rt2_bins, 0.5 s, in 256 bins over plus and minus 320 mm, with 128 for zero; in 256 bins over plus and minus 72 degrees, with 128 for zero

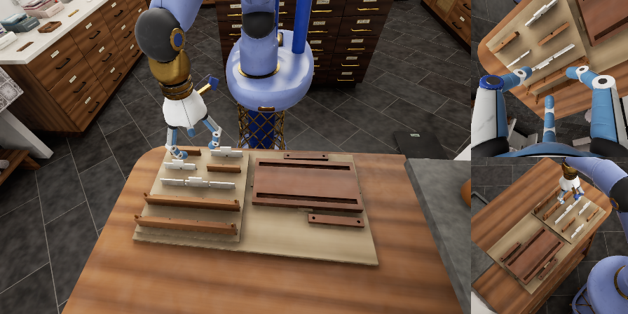R 527 -121 207, -1 -1 -100, 88 47 -1, 62, tips 0 -40 147, 34 19 147, -34 19 146. Base. Camera 884 56 610, -62 -14 -77, -13 99 -8

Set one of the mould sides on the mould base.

0 151 119 97 128 128 91 137 128 128 128 128 128 128 128 128 128 128 128 128
